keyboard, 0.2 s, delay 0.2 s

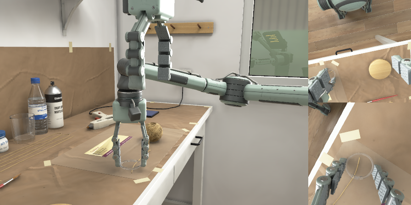R -61 295 690, 0 100 0, -100 0 0, 55. L -3 62 464, 0 100 0, -34 0 -94, 116. Camera 330, 0 20 98, 100 -1 0

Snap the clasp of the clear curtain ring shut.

R> d3 f9 s2 x10
